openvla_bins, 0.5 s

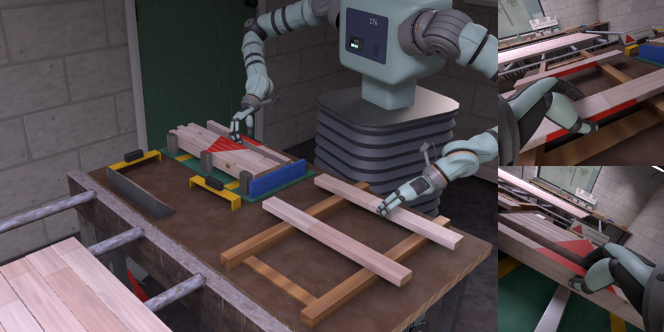R -18 -79 1607, 8 100 1, -76 6 -64, 15, tips 13 24 104, 17 52 105, 3 52 105. L 346 100 1270, -43 57 70, 71 -26 65, 51, tips 12 -8 105, 17 -71 105, 3 -71 105. Base. Camera 705, 1 -89 -45

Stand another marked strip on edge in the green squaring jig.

128 126 127 122 128 137 58 126 110 134 128 141 132 128 136 130 128 131 130 128 128 128 131 128 123 128 129 130 128 128 131 128 128 128 128
